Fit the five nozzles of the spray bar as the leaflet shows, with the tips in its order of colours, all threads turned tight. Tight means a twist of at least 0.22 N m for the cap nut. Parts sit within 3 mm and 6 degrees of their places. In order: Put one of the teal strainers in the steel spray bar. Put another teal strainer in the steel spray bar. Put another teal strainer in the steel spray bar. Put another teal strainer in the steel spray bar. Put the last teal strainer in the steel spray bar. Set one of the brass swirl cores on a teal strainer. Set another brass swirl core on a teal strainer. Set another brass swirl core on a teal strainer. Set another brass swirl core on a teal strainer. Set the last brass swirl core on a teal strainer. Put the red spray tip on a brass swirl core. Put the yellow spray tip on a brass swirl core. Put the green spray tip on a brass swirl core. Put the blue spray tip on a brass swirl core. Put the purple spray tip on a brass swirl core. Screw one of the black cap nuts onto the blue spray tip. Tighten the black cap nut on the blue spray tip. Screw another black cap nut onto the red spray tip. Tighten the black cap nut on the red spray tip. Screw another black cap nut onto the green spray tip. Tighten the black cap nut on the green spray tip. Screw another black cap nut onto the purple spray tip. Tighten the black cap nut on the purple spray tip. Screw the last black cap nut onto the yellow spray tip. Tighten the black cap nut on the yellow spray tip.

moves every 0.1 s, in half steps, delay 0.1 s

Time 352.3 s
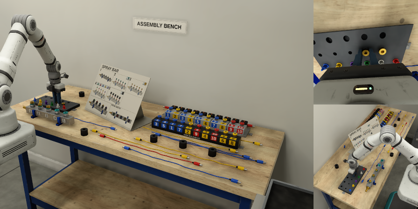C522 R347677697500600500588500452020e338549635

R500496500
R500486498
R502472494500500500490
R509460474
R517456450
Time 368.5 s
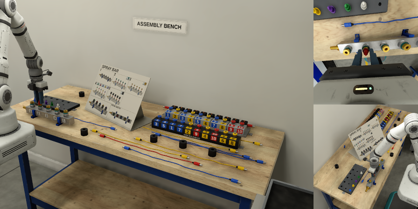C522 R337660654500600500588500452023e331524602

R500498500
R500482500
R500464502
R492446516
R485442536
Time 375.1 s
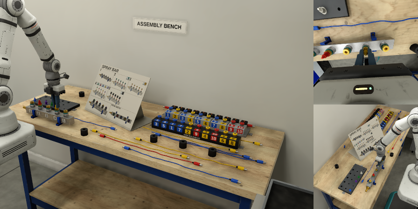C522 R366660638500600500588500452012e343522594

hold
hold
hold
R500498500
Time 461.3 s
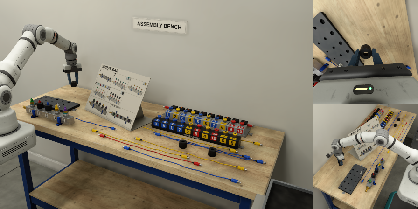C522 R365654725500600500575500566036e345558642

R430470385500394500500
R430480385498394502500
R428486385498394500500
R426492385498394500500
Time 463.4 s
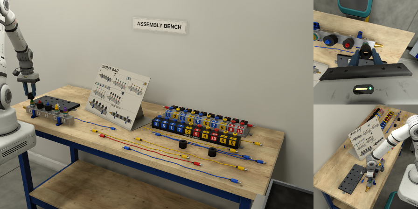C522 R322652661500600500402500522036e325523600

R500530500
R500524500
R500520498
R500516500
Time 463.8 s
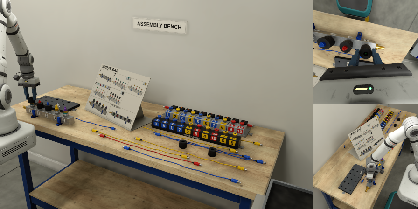C522 R322658661500600500402500522036e325525605

R500512500
R500510500
R500510500
R500510498500526500500
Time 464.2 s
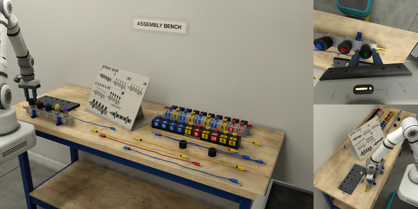C522 R322661661500600500402500522036e325526607

R498506498500574500500
R498506498500612500500
R498506498500628500500
R500504498500632500500
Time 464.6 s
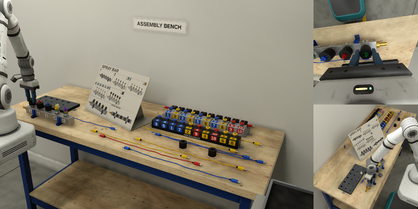C522 R322661661500600501419500559036e325526608

R500504498498632500500
R500504498498632500500
R500504498500632500500
R500504496500632500500
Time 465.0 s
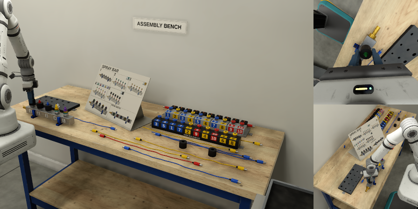C522 R322661662500600500496500600036e325526608

R500504496500632500500
R500504496498632500500
R500504494498632500500
R500504494498632500500
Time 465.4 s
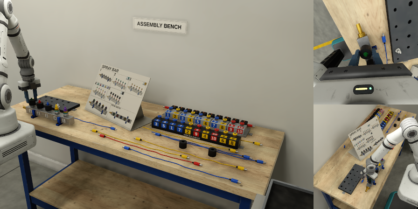C522 R322662662500600501575500566036e325526608

R500504494498632500500
R498504494498632500500
R498504494498632500500
R498504494498632500500
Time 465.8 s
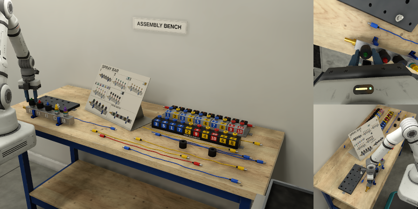C522 R323662662500600501598500482036e325526608

R498504494498632500500
R496502494498632500500
R496502494500632500500
R496502494500632500500
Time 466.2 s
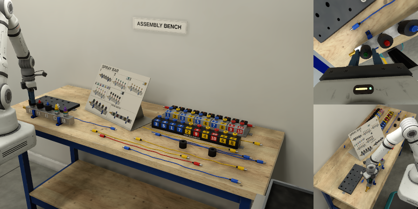C522 R323662662500600501548501412036e325526608

R496502496498632500500
R496502496498632500500
R496502496500632500500
R496502498500632500500
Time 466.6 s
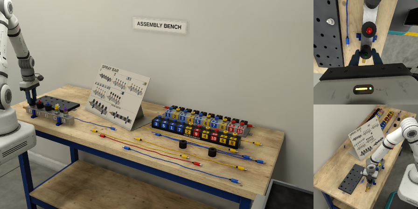C522 R323662661500600500461501408036e325526608

R496502498500630500500
R496502498500604500500
R496502498500558500500
hold
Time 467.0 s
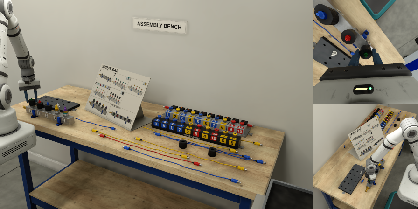C522 R323662661500600500405500468036e325526608

hold
hold
R498500498500500500510
R498500498500492500508
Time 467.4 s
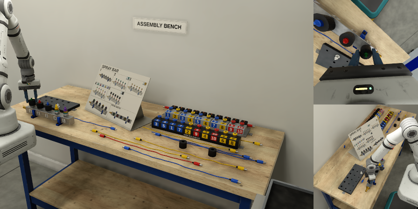C522 R323662661500600500403500476036e325526608

R500500500500450500500
R500498500500404500500
R500498500500376500500
R500498500500370500500
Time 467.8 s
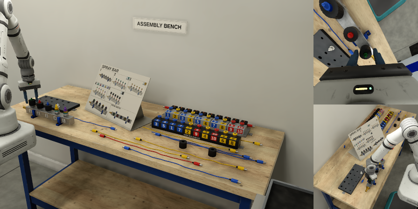C522 R322662661500600500422500438044e325526608

R500500500498370502500
R500500500498370502500
R500500500500370500500
R500500500500370500500
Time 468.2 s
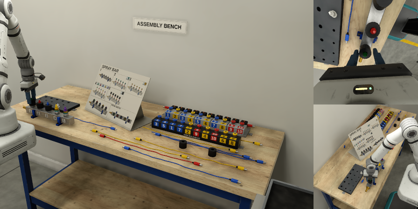C522 R322662661500600500500500400044e325526608

R500500500500370500500
R500500500500370502500
R500500500500370502500
R500500500500370500500
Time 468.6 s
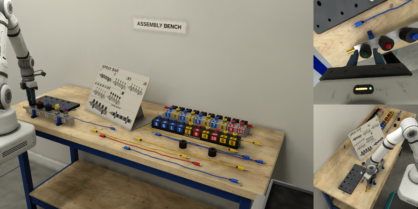C522 R322662661500600500578500437044e325526608

R500500500500370500500
R500500500500370500500
R502498498498370500500
R500500500500370500500
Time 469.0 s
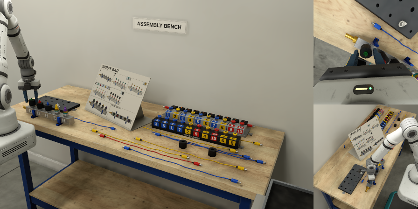C522 R322662661500600500598500522044e325526608

R500500500500370500500
R500500500500370500500
R500498500500370500500
R500500500500370502500
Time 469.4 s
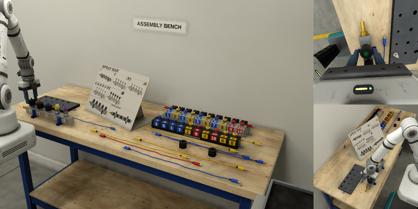C522 R323662661500600500544500590044e325526608

R500500500500368502500
R500500500500378500484
R500500500500420500500
R500500500500466500500
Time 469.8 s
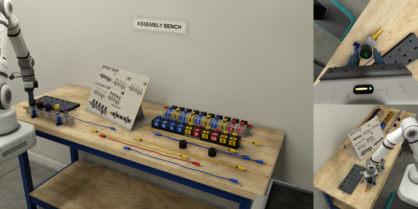C522 R322662661500600500461500592044e325526608

hold
hold
hold
R500500498500508500500
R500500498500550500490
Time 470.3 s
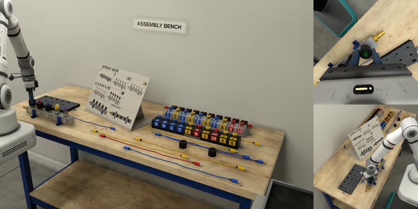C522 R322662661500600500455500589035e325526608

R500500498500596498500
R502500498500626498500
R502500496500630500500
R502500496500632500500
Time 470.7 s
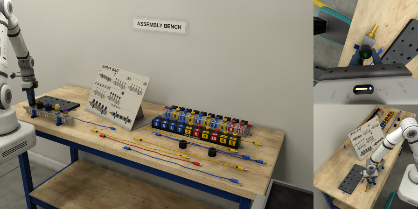C522 R322662662500600500507500600035e325526608

R502500496500632500500
R502500496498632498500
R500500496498632498500
R500498496500632500500
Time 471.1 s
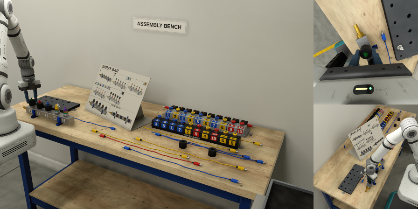C522 R322662662500600500582500557035e325526608

R500498496500632500500
R500498494500632498500
R500498494498632498500
R500498494498632500500
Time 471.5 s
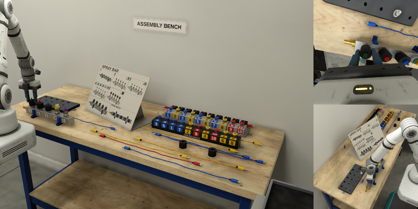C522 R323662662500600501598500482035e325526608

R498498496498630500500
R498498496498630500500
R498498496498632500500
R498498496498632500500
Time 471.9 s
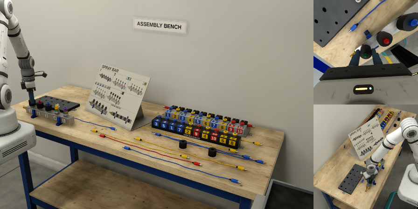C522 R323662662500600501538501407035e325526608

R498498496498632500500
R498498496500632500500
R498498496500632500500
R498498498498632500500
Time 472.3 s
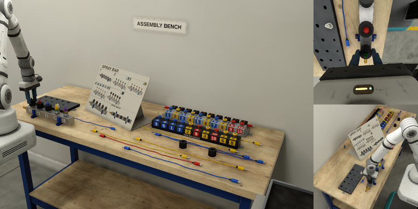C522 R323662661500600501451501413035e325526608

R498498498500624500500
R498498498500582500500
R498498498500534500500
hold
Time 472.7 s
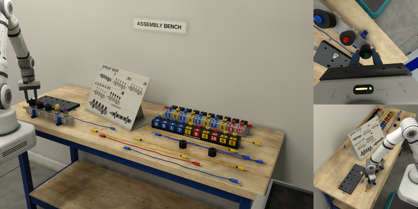C522 R323662661500600500404500473035e325526608

hold
R500500500
hold
hold
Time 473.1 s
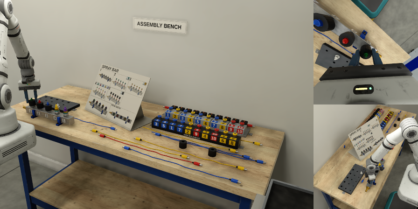C522 R323662661500600500403500476035e325526608

hold
R500500500500500500510
R500498498500500500509
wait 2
R498500500500496500500
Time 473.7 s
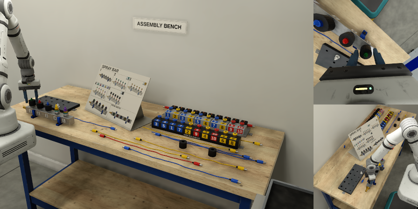C522 R323662661500600500403500476044e325526608

R498500500500460500500
R500500500500412500500
R500498500500380500500
R500500500498370500500
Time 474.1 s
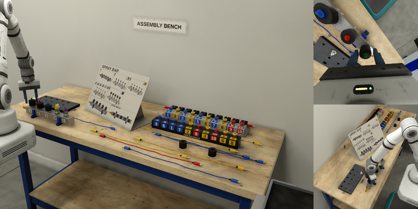C522 R322662661500600500413500450044e325526608

R500500500498370500500
R500500500500370502500
R500498500500370502500
R500498500500368502500
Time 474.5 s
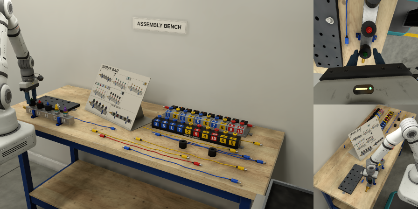C522 R322662661500600500484500401044e325526608

R500500500500368500500
R500500500500370500500
R500500500500370500500
R500500500500370500500
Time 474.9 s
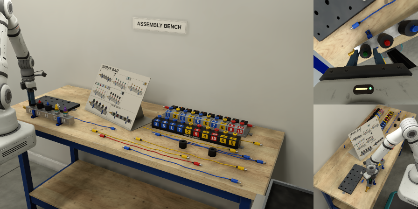C522 R322662661500600500568500426044e325526608

R500500500500370500500
R500500498498370500500
R500500500498370500500
R500500500500368502500
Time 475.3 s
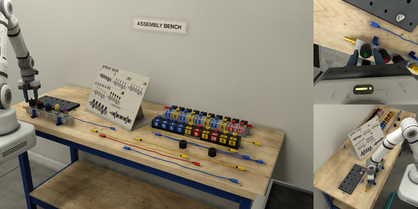C522 R322662661500600500600500495044e325526608

R500500500500368502500
R500498498500370500500
R500500500500370500500
R500500500500372500484
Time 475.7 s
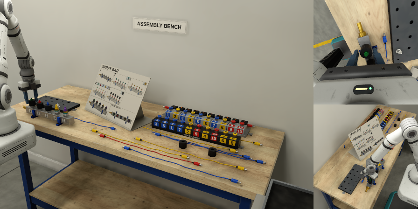C522 R322662661500600500566500576044e325526608

R502500500500410500500
R500498500500458500500
hold
R500500496500502500500
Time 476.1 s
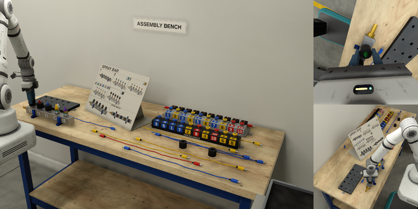C522 R323662662500600500498500600036e325526608

R500500496500542500500
R500500496500590500500
R500500496500622500500
R500500496500632500500
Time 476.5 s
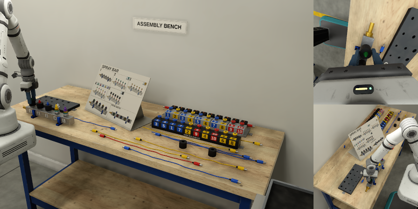C522 R323662662500600500524499597036e325526608

R500500496500634500500
R500500496500634500490
R500500496500634500500
R500500496500634500500
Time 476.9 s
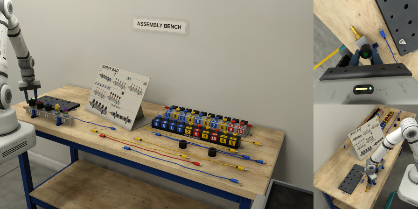C522 R323662662500600500585500552036e325526608

R500500496500634498500
R500498496500632498500
R500498496498632500500
R500498496498634500500
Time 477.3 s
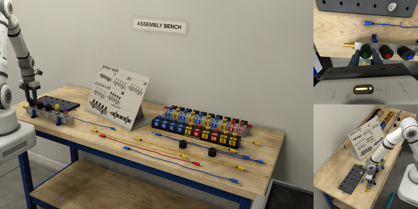C522 R323662662500600501590500456036e325526608

R500498496498634500500
R500498496500634498500
R500498496500634498500
R500498496498634500500
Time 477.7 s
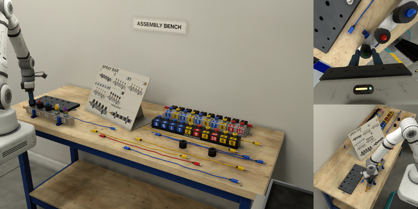C522 R323662662500600501522501402036e325526608

R500498496498634500500
R500498496500634500500
R500498496500634500500
R500498496500630500500
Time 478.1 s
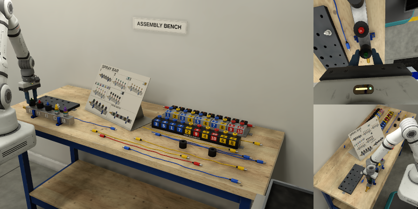C522 R323662662500600501437500423036e325527608

R500498496500592500500
R500498496498544500500
hold
R500498498498504500500
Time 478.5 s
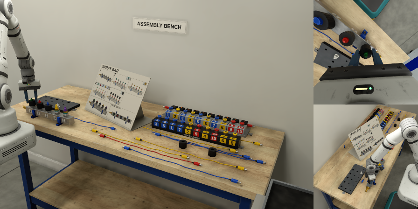C522 R323662662500600500403500474036e325527609

hold
hold
R500498498500502500500
R500498498500502500510
R500498498500500500508
